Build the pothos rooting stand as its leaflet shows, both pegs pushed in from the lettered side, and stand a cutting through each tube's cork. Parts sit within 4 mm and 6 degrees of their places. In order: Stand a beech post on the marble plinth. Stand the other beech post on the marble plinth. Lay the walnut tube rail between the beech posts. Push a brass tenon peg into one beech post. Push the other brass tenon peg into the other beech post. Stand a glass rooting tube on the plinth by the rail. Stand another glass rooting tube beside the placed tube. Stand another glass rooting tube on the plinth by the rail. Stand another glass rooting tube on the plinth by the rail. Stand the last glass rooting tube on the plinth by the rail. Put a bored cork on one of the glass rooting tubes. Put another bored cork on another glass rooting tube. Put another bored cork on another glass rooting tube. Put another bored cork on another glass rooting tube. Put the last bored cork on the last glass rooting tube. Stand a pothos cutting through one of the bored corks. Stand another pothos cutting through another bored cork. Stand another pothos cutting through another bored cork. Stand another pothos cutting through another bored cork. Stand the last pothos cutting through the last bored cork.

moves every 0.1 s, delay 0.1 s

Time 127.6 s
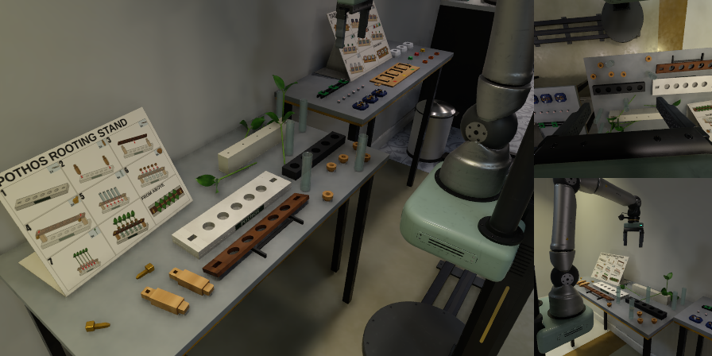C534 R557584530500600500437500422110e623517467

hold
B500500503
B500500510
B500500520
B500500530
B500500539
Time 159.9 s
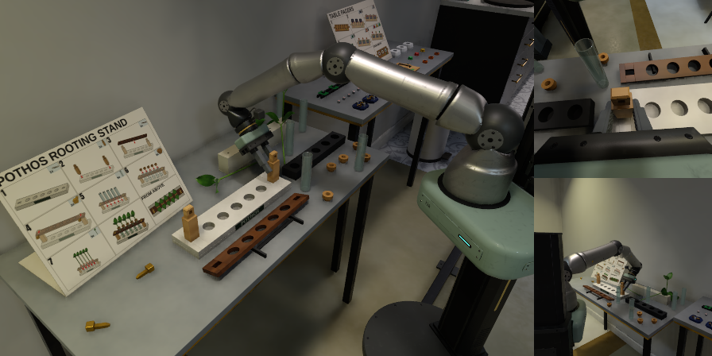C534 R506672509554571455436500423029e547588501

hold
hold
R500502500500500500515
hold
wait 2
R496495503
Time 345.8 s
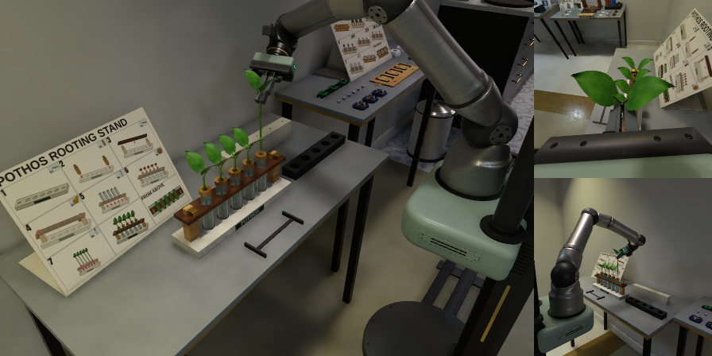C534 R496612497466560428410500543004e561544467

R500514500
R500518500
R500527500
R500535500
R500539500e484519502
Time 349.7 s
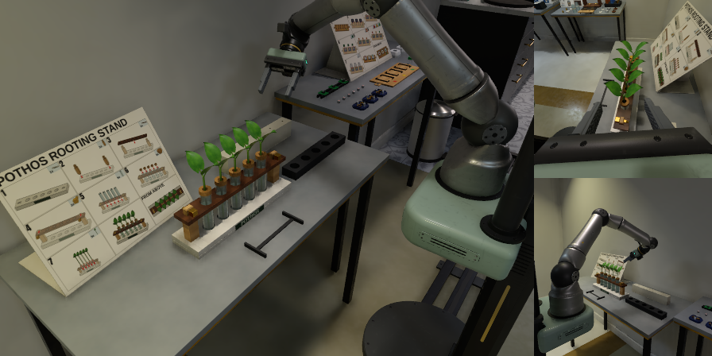C534 R505615516465560428410499544070e563545483

done
